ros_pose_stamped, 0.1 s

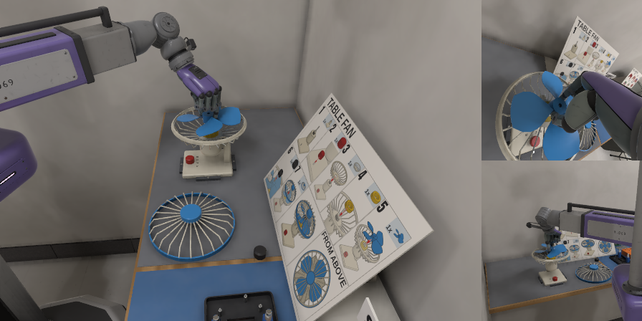R 437 483 176, 1 0 -100, 97 -26 1, 9, tips 15 26 121, 15 68 123, 7 32 71, -8 28 65, -17 31 57. Camera 718 -220 596, -21 77 -61, 96 27 1
pose: {position: {x: 0.4370, y: 0.4828, z: 0.1764}, orientation: {x: 0.792, y: 0.610, z: 0.002, w: 0.002}}
gripper: {position: 0.0094}
thumb: {thumb_x: 0.0154, thumb_y: 0.0259, thumb_z: 0.1215}
index: {index_x: 0.0149, index_y: 0.0683, index_z: 0.1227}
middle: {middle_x: 0.0070, middle_y: 0.0322, middle_z: 0.0710}
ring: {ring_x: -0.0077, ring_y: 0.0280, ring_z: 0.0650}
little: {little_x: -0.0168, little_y: 0.0309, little_z: 0.0569}

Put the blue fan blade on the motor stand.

pose: {position: {x: 0.4369, y: 0.4825, z: 0.1706}, orientation: {x: 0.792, y: 0.610, z: 0.002, w: 0.002}}
gripper: {position: 0.0000}
thumb: {thumb_x: 0.0159, thumb_y: 0.0397, thumb_z: 0.1175}
index: {index_x: 0.0171, index_y: 0.0534, index_z: 0.1197}
middle: {middle_x: 0.0069, middle_y: 0.0321, middle_z: 0.0708}
ring: {ring_x: -0.0078, ring_y: 0.0280, ring_z: 0.0637}
little: {little_x: -0.0163, little_y: 0.0310, little_z: 0.0575}
